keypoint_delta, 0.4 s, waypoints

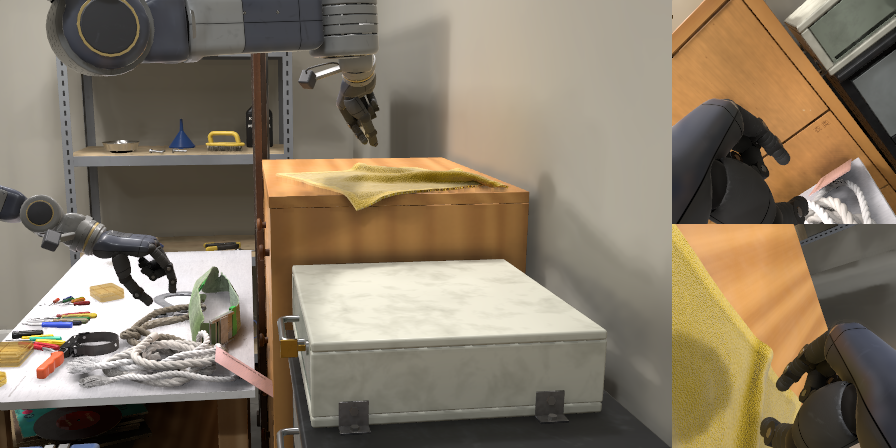R 61 109 1410, 41 89 18, -36 -2 93, 14, tips 15 26 124, 16 68 126, 6 43 74, -10 40 67, -22 39 59. L -311 364 1238, 44 90 3, -90 44 -6, 18, tips 15 -24 124, 15 -70 125, 6 -43 74, -9 -40 66, -22 -39 60. Camera 1236, 0 19 98, 100 0 0

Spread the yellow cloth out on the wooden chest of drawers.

R428514556495501490503503483t500500500i500500500m500500500r500500500l501500499 L500500500499499500499499500t500500500i500500500m500500499r500500500l500500500
